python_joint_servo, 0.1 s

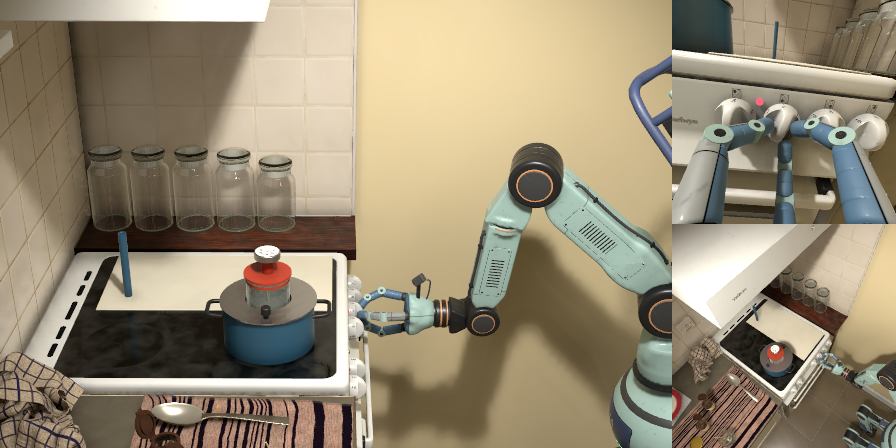R joints 14 30 129 -14 -83 118, 581 -92 829, 100 0 0, 0 -92 -39, 21, tips 0 -21 145, 14 10 144, -15 10 144. Torso joints 77. Base. Camera 643 1656 1898, 0 -90 -44, -100 0 0
arm.servo_j([0.245, 0.527, 2.256, -0.239, -1.453, 2.060])
arm.gripper.move(0.021)
arm.move_thumb(0.000, -0.021, 0.145)
arm.move_index(0.014, 0.010, 0.144)
arm.move_middle(-0.015, 0.010, 0.144)
torso.move(0.077)
base.move(0.000, 0.000, 0.000)

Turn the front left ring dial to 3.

arm.servo_j([0.258, 0.516, 2.313, -0.250, -1.499, 2.052])
arm.gripper.move(0.041)
arm.move_thumb(0.000, -0.032, 0.146)
arm.move_index(0.027, 0.016, 0.146)
arm.move_middle(-0.029, 0.017, 0.146)
